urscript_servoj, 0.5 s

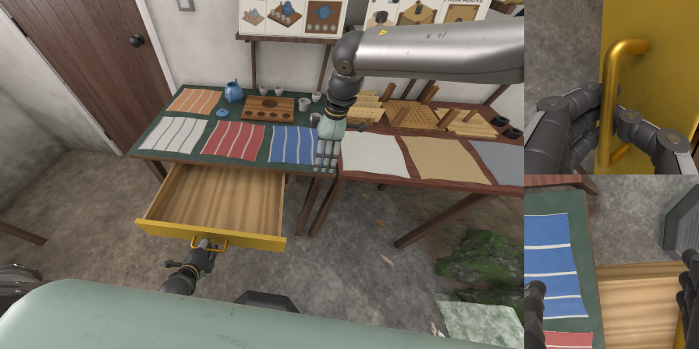R joints 116 18 -122 83 -70 27 -27, 601 -128 932, 0 0 -100, -100 -1 0, 126, tips 0 -75 145, 23 74 147, 0 74 147, -23 74 147. L joints 13 56 -103 131 82 -46 -158, 325 227 687, 71 1 -70, 70 1 71, 0, tips 0 3 141, 23 -1 144, 0 -8 147, -23 -1 144. Torso joints 658. Base. Camera 130 11 1379, 62 8 -78, 13 -99 0
servoj([2.0226, 0.3059, -2.1209, 1.4442, -1.2254, 0.4731, -0.4775]) # right
rq_move(0) # right
set_thumb([0.000, -0.075, 0.145]) # right
set_index([0.023, 0.074, 0.147]) # right
set_middle([0.000, 0.074, 0.147]) # right
set_ring([-0.023, 0.074, 0.147]) # right
servoj([0.2216, 0.9696, -1.8057, 2.2894, 1.4385, -0.8019, -2.7605]) # left
rq_move(255) # left
set_thumb([0.000, 0.003, 0.141]) # left
set_index([0.023, -0.001, 0.144]) # left
set_middle([0.000, -0.008, 0.147]) # left
set_ring([-0.023, -0.001, 0.144]) # left
set_torso([0.658])
set_base([0.000, 0.000, 0.0000])

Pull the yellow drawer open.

servoj([0.2218, 0.9695, -1.8049, 2.2894, 1.4361, -0.8035, -2.7583]) # left
set_thumb([0.000, -0.020, 0.125]) # left
set_index([0.023, 0.010, 0.138]) # left
set_middle([0.000, 0.012, 0.138]) # left
set_ring([-0.023, 0.010, 0.138]) # left
set_base([0.000, 0.000, -0.0002])
